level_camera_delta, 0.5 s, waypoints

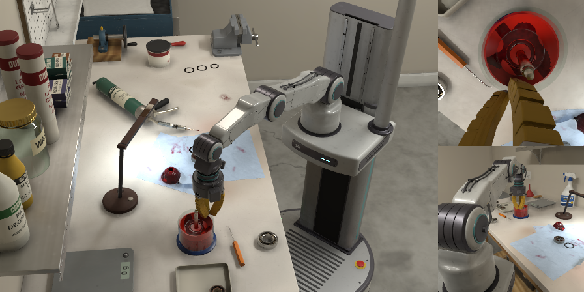R -23 1251 1269, 0 100 0, -98 0 18, 4. Camera 1326, 0 62 79, 100 -1 0

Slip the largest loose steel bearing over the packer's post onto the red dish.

R503498505500500500496
